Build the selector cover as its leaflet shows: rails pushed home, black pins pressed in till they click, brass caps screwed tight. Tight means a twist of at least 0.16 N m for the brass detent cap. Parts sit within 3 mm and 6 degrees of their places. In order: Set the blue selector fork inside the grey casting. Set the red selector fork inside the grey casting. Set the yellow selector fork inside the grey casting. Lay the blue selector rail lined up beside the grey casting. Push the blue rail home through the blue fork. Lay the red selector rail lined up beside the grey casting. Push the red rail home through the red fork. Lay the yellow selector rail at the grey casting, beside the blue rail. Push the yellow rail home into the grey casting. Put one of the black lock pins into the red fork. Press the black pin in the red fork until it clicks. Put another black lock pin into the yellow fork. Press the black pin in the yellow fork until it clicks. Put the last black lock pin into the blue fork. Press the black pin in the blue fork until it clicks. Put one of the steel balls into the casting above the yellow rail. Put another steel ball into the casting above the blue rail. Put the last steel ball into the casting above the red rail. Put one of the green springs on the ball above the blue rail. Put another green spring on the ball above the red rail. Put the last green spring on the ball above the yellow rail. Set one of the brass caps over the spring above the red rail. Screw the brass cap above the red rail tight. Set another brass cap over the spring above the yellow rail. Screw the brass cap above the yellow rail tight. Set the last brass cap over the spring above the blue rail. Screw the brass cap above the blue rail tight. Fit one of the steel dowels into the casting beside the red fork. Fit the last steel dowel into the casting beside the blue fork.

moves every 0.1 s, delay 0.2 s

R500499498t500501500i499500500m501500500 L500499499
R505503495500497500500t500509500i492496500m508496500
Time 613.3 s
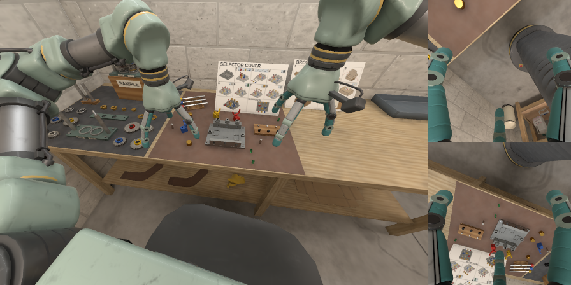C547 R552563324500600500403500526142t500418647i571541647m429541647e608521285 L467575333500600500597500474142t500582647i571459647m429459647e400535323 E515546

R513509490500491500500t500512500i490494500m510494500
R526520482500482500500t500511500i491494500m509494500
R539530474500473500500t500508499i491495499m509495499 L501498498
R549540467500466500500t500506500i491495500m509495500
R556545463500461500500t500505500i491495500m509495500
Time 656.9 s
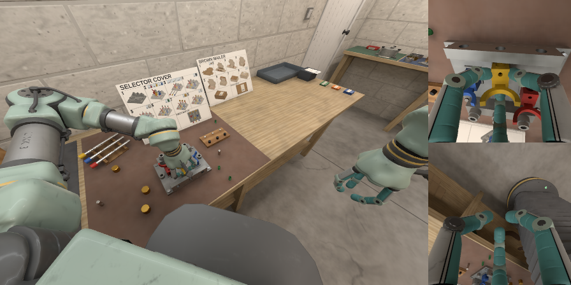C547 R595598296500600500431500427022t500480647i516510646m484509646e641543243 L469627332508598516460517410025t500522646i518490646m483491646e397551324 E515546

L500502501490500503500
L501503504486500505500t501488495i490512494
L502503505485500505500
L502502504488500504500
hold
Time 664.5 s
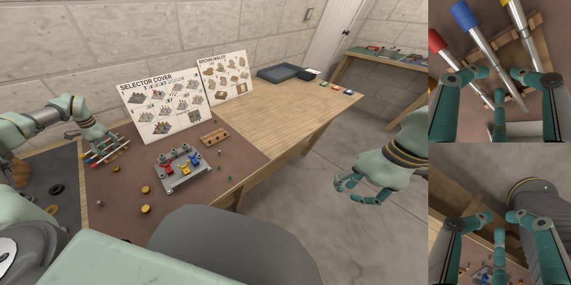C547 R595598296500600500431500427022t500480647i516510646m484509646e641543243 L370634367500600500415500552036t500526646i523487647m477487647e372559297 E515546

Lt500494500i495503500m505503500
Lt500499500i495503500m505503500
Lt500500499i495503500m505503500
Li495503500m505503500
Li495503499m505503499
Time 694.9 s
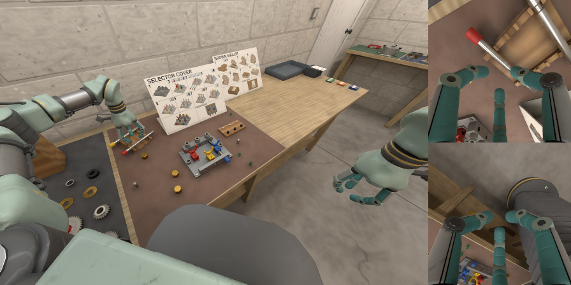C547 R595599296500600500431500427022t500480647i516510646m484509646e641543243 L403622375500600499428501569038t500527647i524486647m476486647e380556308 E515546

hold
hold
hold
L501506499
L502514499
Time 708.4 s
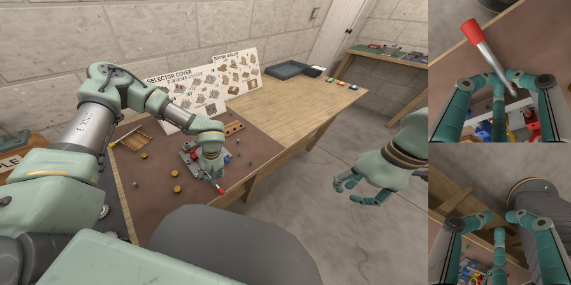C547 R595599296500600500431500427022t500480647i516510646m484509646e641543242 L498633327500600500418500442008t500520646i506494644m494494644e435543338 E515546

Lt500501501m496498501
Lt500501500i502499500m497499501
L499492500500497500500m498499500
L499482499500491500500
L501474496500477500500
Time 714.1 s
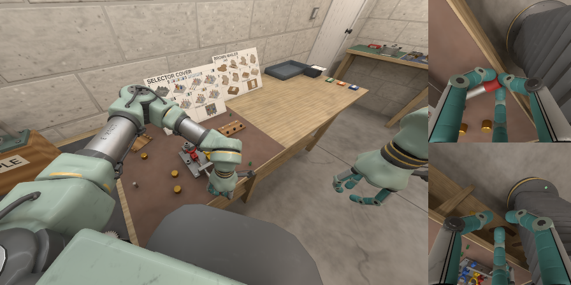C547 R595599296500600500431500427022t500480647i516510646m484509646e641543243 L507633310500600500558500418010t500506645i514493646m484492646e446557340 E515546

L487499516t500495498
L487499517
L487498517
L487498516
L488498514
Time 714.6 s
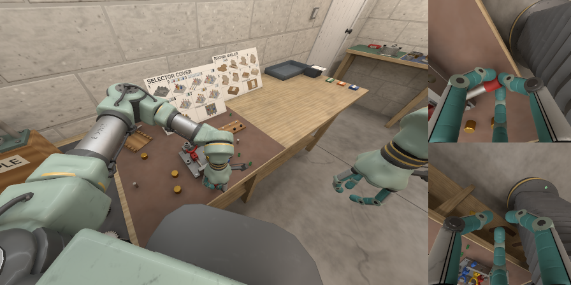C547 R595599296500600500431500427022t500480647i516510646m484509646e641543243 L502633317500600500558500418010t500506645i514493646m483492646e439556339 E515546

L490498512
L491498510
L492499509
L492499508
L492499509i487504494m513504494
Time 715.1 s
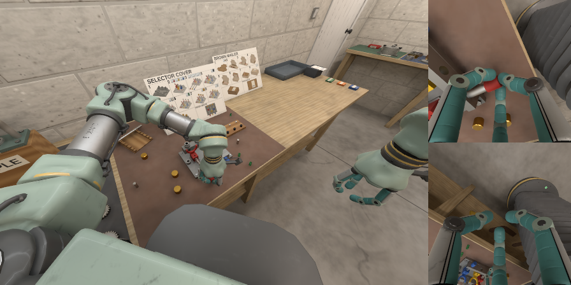C547 R595599296500600500431500427022t500480647i516510646m484509646e641543243 L499633322500600500558500418010t500506645i514493646m483492646e433555339 E515546

L491498509
L491498511
L491498510
L491498510
L492498509
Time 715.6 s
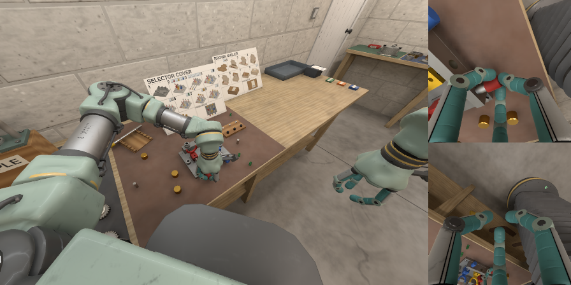C547 R595599296500600500431500427022t500480647i516510646m484509646e641543243 L496633326500600500558500418010t500506645i514493646m484492646e429554338 E515546

L493498508
L494498506
L496498504
hold
hold
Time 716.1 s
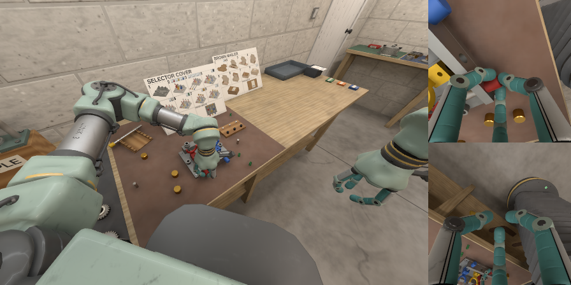C547 R595599296500600500431500427022t500480647i516510646m484509646e641543243 L493633330500600500558500418010t500506645i514494646m484492646e426553337 E515546

hold
hold
L499499500
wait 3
Lt500497498i492502496m508502496
Lt500499500i499500500m501500500
Lt500501500i501499500m499499500
Lt500502500i502498500m498499500
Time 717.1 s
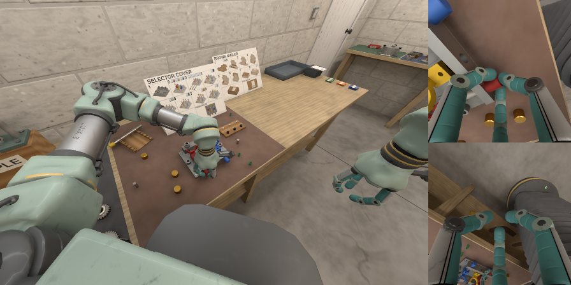C547 R595599296500600500431500427022t500480647i516510646m484509646e641543243 L493633330500600500558500418011t500506646i514494646m483493646e426553337 E515546

Lt500504500i503497500m497498500
Lt500509500i505495500m495496500
Lt500515500i510491500m493494500
Li511489501m496496500
Lt500508500i512488501m500498500
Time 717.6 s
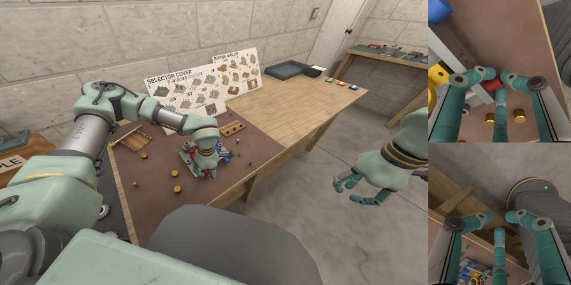C547 R595599296500600500431500427022t500480647i516510646m484509646e641543243 L493633330500600500558500418017t500510646i516495646m480491646e426553337 E515546

Li510488502m503501500
L498495501i509487502m503501500
L497484502i508487503
L496469503500494500500t500502501i509486503m499499501
L495454503500481500500i506487502
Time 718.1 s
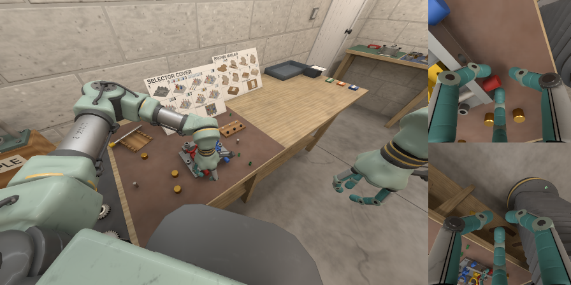C547 R595599296500600500431500427022t500480647i516510646m484509646e641543243 L493632330500600500557500418035t500525646i525491645m478488646e426553338 E515546

L488449506500466500500t500502500i503489501
L473458512500454499500i498499500m499499500
L456474521500447499500i492508500
L441490528500444500500i491510499
L433498533499443500500i493508499
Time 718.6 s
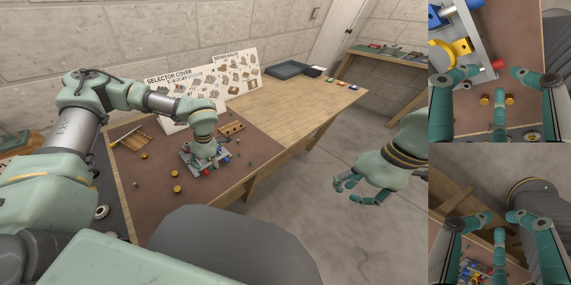C547 R595599296500600500431500427022t500480647i516510646m484509646e641543242 L490617332500600501578500438047t500527647i532476648m477487647e421545335 E515546

L429502535499442500500
L429503536500442500500
L429503535500442501500
L429503535500443501500
L429503535500443501500
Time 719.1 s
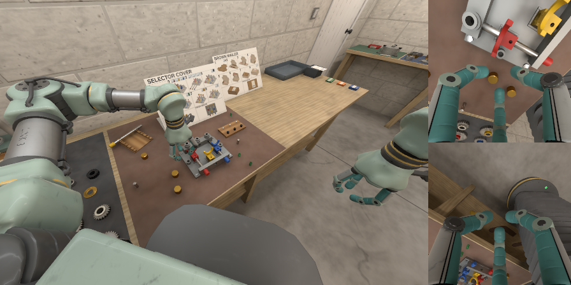C547 R595599296500600500431500427022t500480647i516510646m484509646e641543242 L465615345501600500599499513038t500527646i524486647m476486647e398548324 E515546

L429503535501443501500
L429503535501443501500
L429503535501443501500
L429503535500443501500
L430502535500443501500
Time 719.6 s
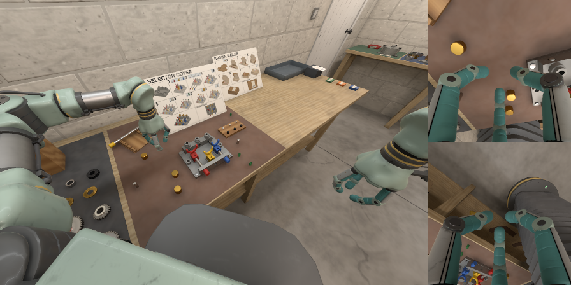C547 R595599296500600500431500427022t500480647i516510646m484509646e641543243 L437617360500600500560500580038t500527646i524486647m476486647e384552313 E515546

L430502535500443501500
L430502535501443501500
L430503535501443501500
L432503534501444501500
L436503532501447501500
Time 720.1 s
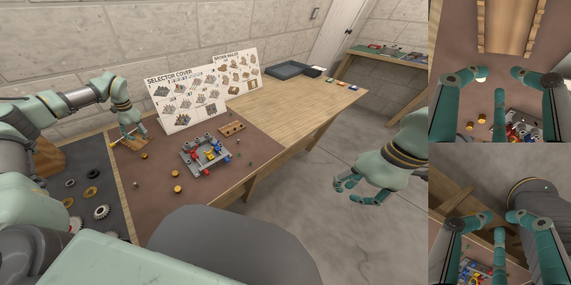C547 R595599296500600500431500427022t500480647i516510646m484509646e641543243 L411618373500600499491501600038t500527646i524486647m476486647e381554310 E515546

L446505527501452501500
L464510518501462501500
L480512509501473501500
L493509503
hold
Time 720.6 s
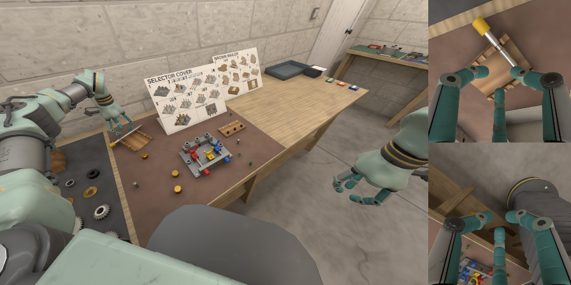C547 R595599296500600500431500427022t500480647i516510646m484509646e641543242 L384621387500600499422501563038t500527646i524486647m476486647e388557317 E515546

L500500499500498500500
hold
hold
hold
hold
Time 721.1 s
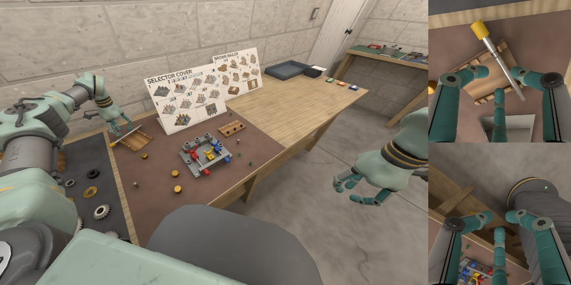C547 R595599296500600500431500427022t500480647i516510646m484509646e641543243 L382624389500600500415500552038t500527646i524486647m476486647e390558318 E515546

hold
L502498498
L503497498
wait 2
L501498498
hold
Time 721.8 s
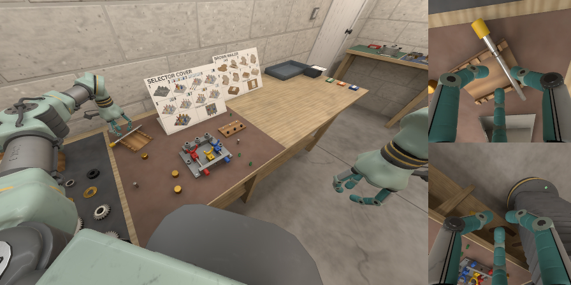C547 R595599296500600500431500427022t500480647i516510646m484509646e641543242 L382624388500600500415500552038t500527646i524486647m476486647e390558318 E515546

hold
L501506499
L501514499
L502520499
L501521499
L501519499
L500515499
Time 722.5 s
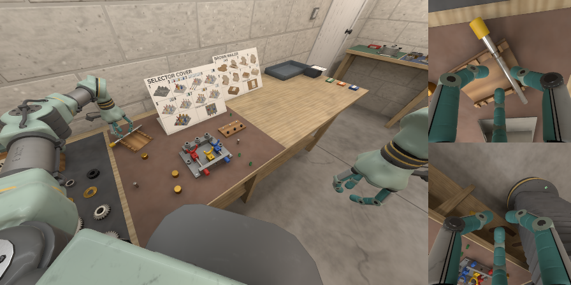C547 R595599296500600500431500427022t500480647i516510646m484509646e641543243 L383627389500600499415500552038t500527646i524486647m476486647e391560319 E515546

L501510498
hold
hold
Lt500496500i496502500m504503500
Lm505503500
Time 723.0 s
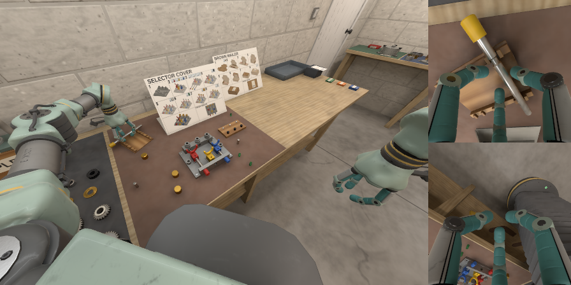C547 R595599296500600500431500427022t500480647i516510646m484509646e641543242 L383634389500600499415500552038t500527646i524486647m476486647e392564319 E515546

Lt500496500i496503500m505503500
Lt500496500i496503500m505503500
Lt500501500i496503500m505503500
Lt500501500i495502500m505503500
Li495502500m505503500
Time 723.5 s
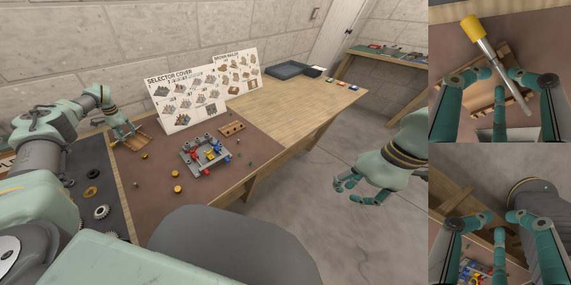C547 R595599296500600500431500427022t500480647i516510646m484509646e641543242 L383634389500600500415500552028t500523647i519489647m482490647e392564319 E515546

Li495502500m505503500
Li495503500m505503500
Li495503500m506503500
Li495503500m506503499
Li495503500m506503499
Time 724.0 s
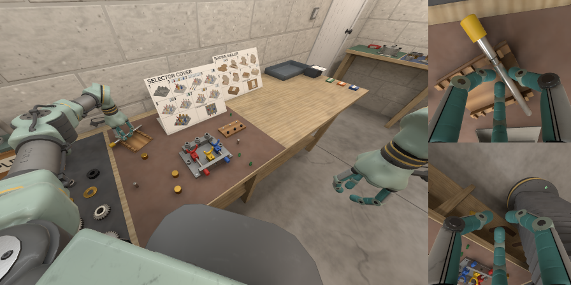C547 R595599296500600500431500427022t500480647i516510646m484509646e641543242 L383634389500600500415500552018t500524647i512493647m489494647e392564319 E515546

Li495503500
Lt500494498i492505495m508505495
Lt500480491i477513481m523514481
Lt500469482i466519465m534520465
Lt500466479i464520460m537521459
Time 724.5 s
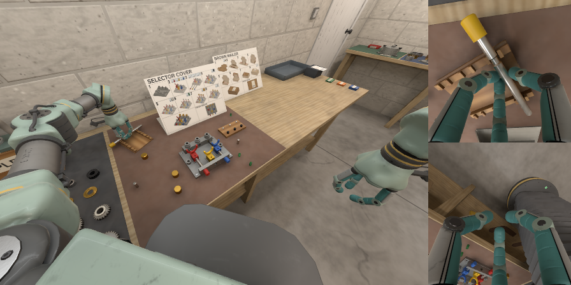C547 R595599296500600500431500427022t500480647i516510646m484509646e641543242 L383634389500600500415500552010t500524647i507496647m494497647e392564319 E515546

Li464520461
hold
Li465520462
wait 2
L500486499
L503475498
L514463493
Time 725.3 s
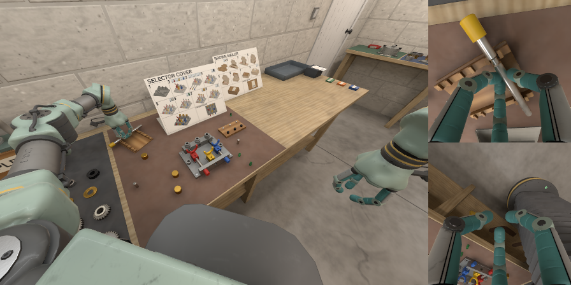C547 R595599296500600500431500427022t500480647i516510646m484509646e641543242 L383634389500600499415500552005t500521646i505498645m496498645e392564319 E515546

L529459487
L547466479
L562474474e484486486
L572482470e490491490
L575485469e496493496
